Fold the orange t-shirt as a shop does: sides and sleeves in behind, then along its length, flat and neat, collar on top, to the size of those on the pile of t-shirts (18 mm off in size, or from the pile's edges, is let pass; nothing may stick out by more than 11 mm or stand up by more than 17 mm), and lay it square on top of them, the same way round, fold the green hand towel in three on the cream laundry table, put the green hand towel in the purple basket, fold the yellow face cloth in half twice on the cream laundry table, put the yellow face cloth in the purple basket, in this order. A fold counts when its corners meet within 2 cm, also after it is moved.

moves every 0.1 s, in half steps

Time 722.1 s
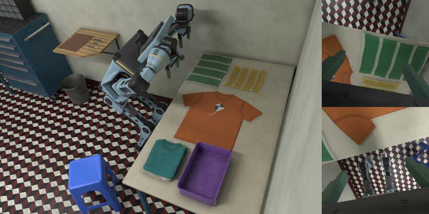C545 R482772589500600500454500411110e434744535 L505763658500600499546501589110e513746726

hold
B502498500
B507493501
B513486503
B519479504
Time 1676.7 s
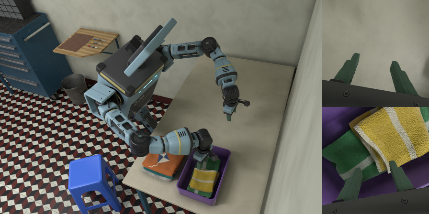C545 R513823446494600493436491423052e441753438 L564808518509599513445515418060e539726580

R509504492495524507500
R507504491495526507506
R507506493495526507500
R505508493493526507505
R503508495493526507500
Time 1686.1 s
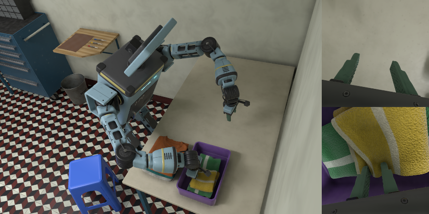C545 R504831440512596523458526413022e422762427 L564808518509599513445515418060e539726580

R504500510494500503523
R506500513491500506500
R506504511485500509507
R505508507480500511500
R503508504476500512495
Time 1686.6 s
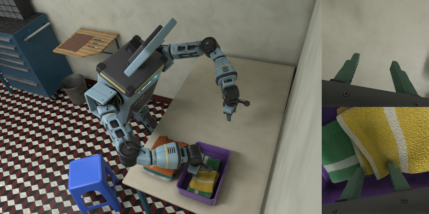C545 R505831442505599512457513411046e427760429 L564808518509599513445515418060e539726580

R500506502483500507500
R498502498494500503495
R497500494502500500500
R497500494504500497500
hold
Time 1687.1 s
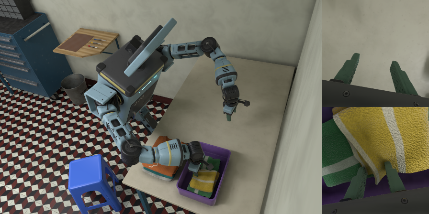C545 R505832441503600506457506410036e428759430 L564808518509599513445515418060e539726580

R500502498
hold
hold
R500498500515500493500
R500494500528500487497
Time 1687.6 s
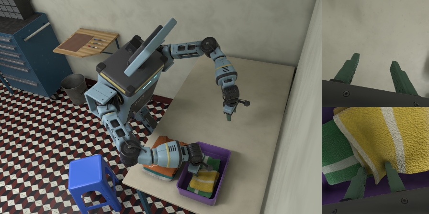C545 R505831441506599513457515411036e427760429 L564808518509599513445515418060e539726580

R497494496534500484500
R497496496532500483494
R499498496526500486500
R499500494519500491493
R497502494511500494500
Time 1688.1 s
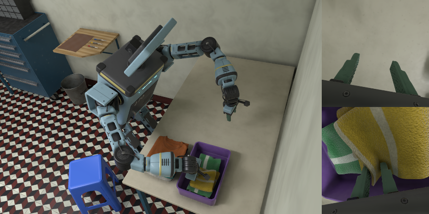C545 R505830440517592536460540418021e419765427 L564808518509599513445515418060e539726580

R497502494
hold
hold
R500502498
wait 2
R500500500
R500496500502500500500
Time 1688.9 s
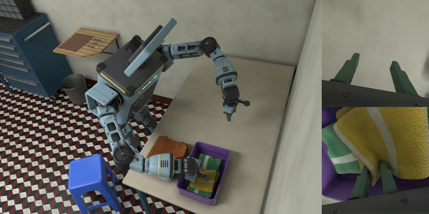C545 R504830439518591537460541418021e418765427 L564808518509599513445515418060e539726580

R500494500504500497500
R500496498506500497500
R500498500
hold
hold
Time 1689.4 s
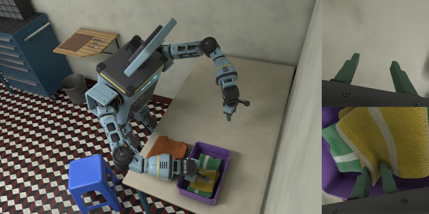C545 R504830439519590540461544419021e418766426 L564808518509599513445515418060e539726580

hold
R500498500500500500497
R500494500498500500493
R500494500496500503500
R500494500494500503500
hold
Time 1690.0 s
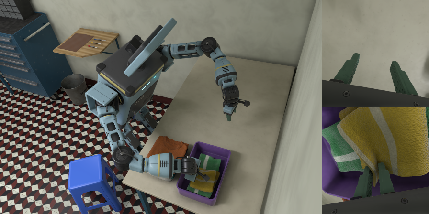C545 R504828439518591537460541418014e418764426 L564808518509599513445515418060e539726580

hold
hold
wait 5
R500506500498500502503
R500510500494500503508e506492501
R500512502491500506500
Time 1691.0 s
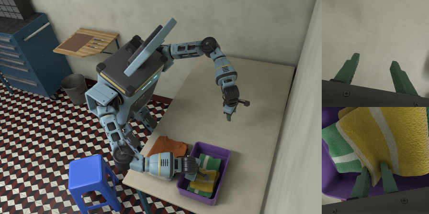C545 R504829439517592535460539417022e419764426 L564808518509599513445515418060e539726580

R500510502485500507507
R503510504479500509500
R503506506474500512507
R503504508474500514500
R503506506478500512505
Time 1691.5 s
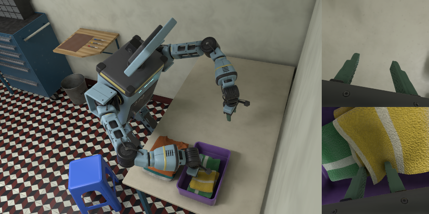C545 R505831440508598516457518411036e424760428 L564808518509599513445515418060e539726580

R503504508485500509500
R503502506
R503498504509500494500
R500496502524500488500
R498496498530500485500
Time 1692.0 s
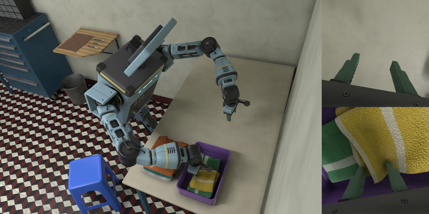C545 R505831442507599514457516411041e425760428 L564808518509599513445515418060e539726580

R500496498526500486500
R500498498515500491500
hold
hold
hold
hold
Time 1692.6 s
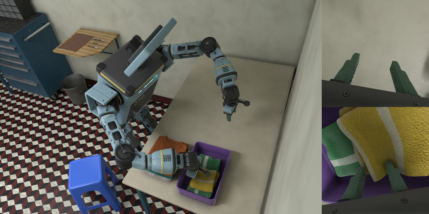C545 R505830441515595529459533415040e421763427 L564808518509599513445515418060e539726580

R500504500491500506495
R500504498485500509489
R499502496489500506500
R497502494498500502493
R495502493510500496500
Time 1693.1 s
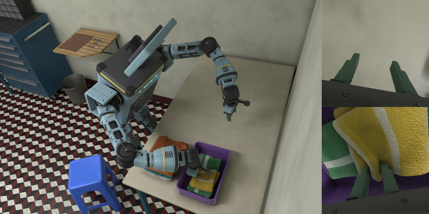C545 R505831441511597522458525413022e423761428 L564808518509599513445515418060e539726580

R497500492519500491494
R497498492520500489500
R497498494517500491500
R499500496511500494500
R500500498
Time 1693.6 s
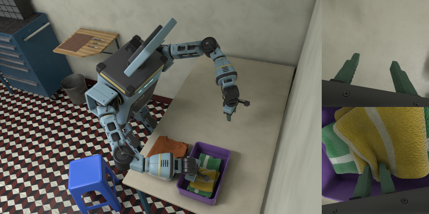C545 R504830439518591537460541418016e418765427 L564808518509599513445515418060e539726580

hold
R500500500
R500500500498500500496
R500500498
R499500496500500500496
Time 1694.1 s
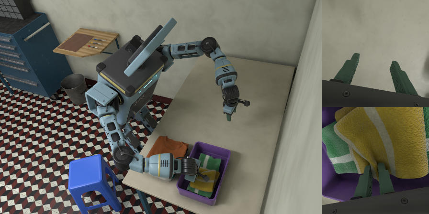C545 R504830439518591536460540418012e418765427 L564808518509599513445515418060e539726580

R497500496
R497500496500500500494
R497500496500500500494
R499498496
hold
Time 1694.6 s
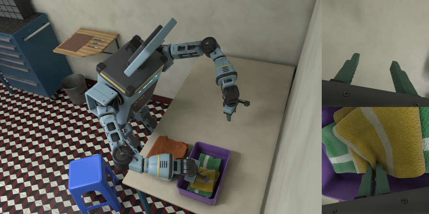C545 R503830438518591536460541418005e418765426 L564808518509599513445515418060e539726580

hold
R500500500500500500490
hold
hold
R500498500
R500496500
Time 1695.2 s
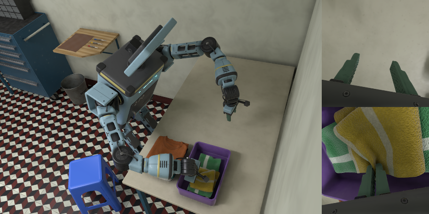C545 R503830438518591536460540418005e418765426 L564808518509599513445515418060e539726580

R500494500498500502500
R500492500
R500492500496500503500
R500492498
R500492500494502503500
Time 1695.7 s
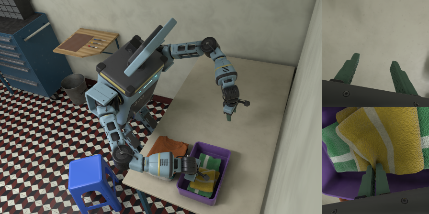C545 R503828437516593534460537417005e418763426 L564808518509599513445515418060e539726580

R502494500492504503500
R506496499490506504500
R508498499491506506500
R508498501489506506500
R508500499489506506500
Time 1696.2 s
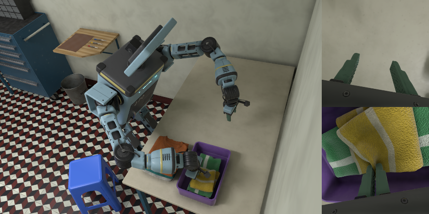C545 R505827437514596524454528416005e421761427 L564808518509599513445515418060e539726580

R508502501491506506500e519486505
R508502501491506506500
R508502501491506506500
R507504503493504505500
R504502501494504503500
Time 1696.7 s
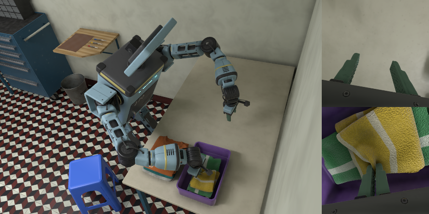C545 R507827438510598517449519416005e425758428 L564808518509599513445515418060e539726580

R504502499494504503500
hold
hold
hold
R500502502
R500506502498500502500
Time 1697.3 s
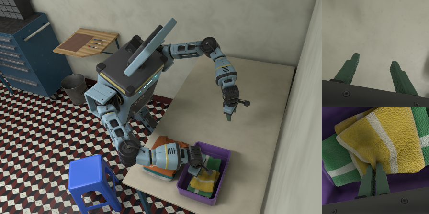C545 R507828438509598515448517416005e426758429 L564808518509599513445515418060e539726580

R500508502
R500508502498500502500
R500508502
R500508502496500501500
R500508500
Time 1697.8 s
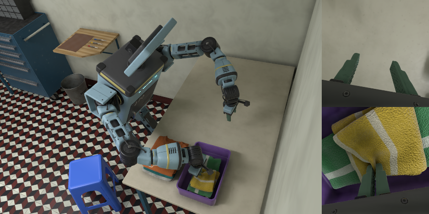C545 R508830438508599513448515416005e427759429 L564808518509599513445515418060e539726580

R500508502498500502510
R501506504498500502505
R503502506
hold
R503500504500500500509
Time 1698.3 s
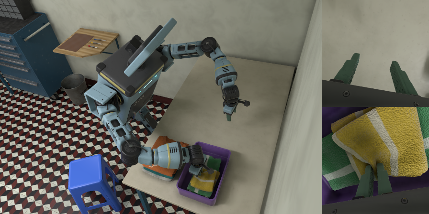C545 R508831439507599512448514416011e428759430 L564808518509599513445515418060e539726580

R503500506498500500500
hold
R502500502498500502500
R500500500498500502497
R500500500500500500491
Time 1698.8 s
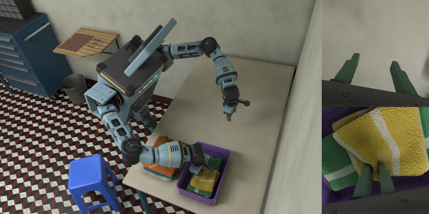C545 R508831440506599510448512415010e429759431 L564808518509599513445515418060e539726580

R500500500
R500500500500500500509
hold
hold
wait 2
R500500502502500500504
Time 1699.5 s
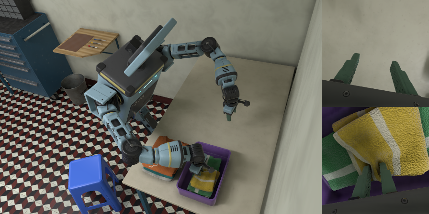C545 R508831440506599510448512415018e429759430 L564808518509599513445515418060e539726580

R503500504504500497508
R503500504
R503500504500500500504
R503500504
R503500504500500500505
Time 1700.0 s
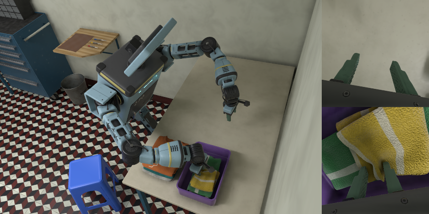C545 R509830441507599511448513416030e429759431 L564808518509599513445515418060e539726580

R503500506
R503500506500500500505
R503500506
R503500504
hold
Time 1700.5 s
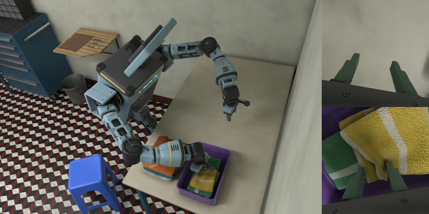C545 R510830442507599511448513416040e430759431 L564808518509599513445515418060e539726580

hold
R500496500502500500500
R500492500
R500488500502500498500
R500488500502500498500
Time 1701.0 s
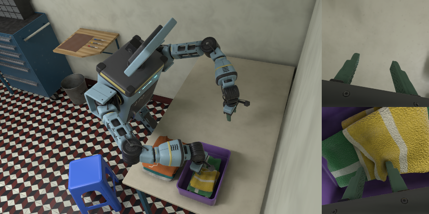C545 R510828442508599513448515416040e430758431 L564808518509599513445515418060e539726580

R500490498
R498490498502500500503
R495492497504500497500
R495494495504500497504
R495498495
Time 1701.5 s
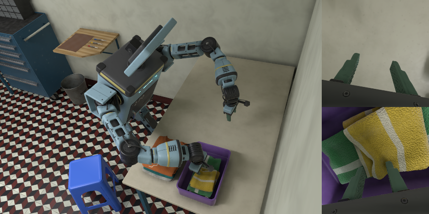C545 R509826441509598515448517416044e428758429 L564808518509599513445515418060e539726580

R495500495502498500505
R493500493
R490498491502500498500
R493498493504498497500
R495500493506498497500
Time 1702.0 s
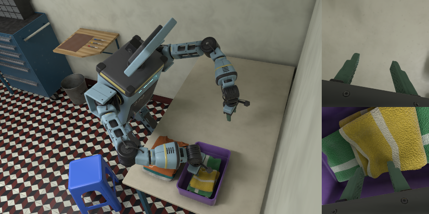C545 R507826439510598517450520416045e425758428 L564808518509599513445515418060e539726580

R497502494508498497500
R497504496509498494500
R498504498511498492500
R498506498511498494500
hold
